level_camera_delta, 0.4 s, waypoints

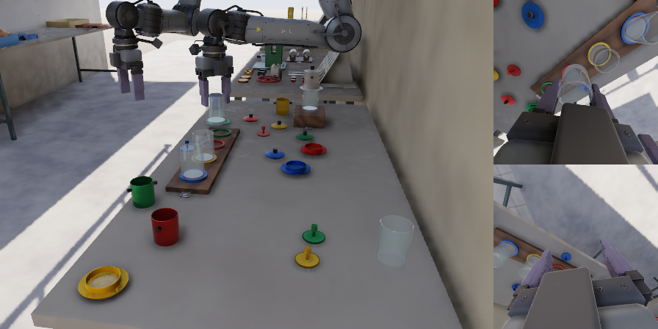R -331 283 1140, 0 100 0, -59 0 81, 94. L -89 301 1119, 0 100 0, -84 0 -54, 57. Base. Camera 469, 0 41 91, 100 0 0

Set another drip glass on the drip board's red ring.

R500500500 L487554530500500500495 B500500500
